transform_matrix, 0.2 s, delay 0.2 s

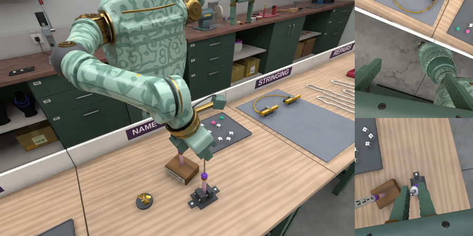R 620 -222 203, 6 42 -91, 99 -15 0, 16. L 282 350 395, 0 0 -100, 0 -100 0, 110. Base. Camera 858 -472 564, -65 48 -59, 63 78 -7
right matrix: 0.132 0.989 0.061 0.620 0.898 -0.146 0.416 -0.222 0.420 -0.001 -0.907 0.203; gripper: 0.016
left matrix: 1.000 0.002 0.001 0.282 0.002 -1.000 0.000 0.350 0.001 0.000 -1.000 0.395; gripper: 0.110
base: 0.000 0.000 0.000

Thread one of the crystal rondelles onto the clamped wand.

right matrix: 0.133 0.989 0.063 0.620 0.898 -0.147 0.416 -0.223 0.420 0.001 -0.907 0.144; gripper: 0.011
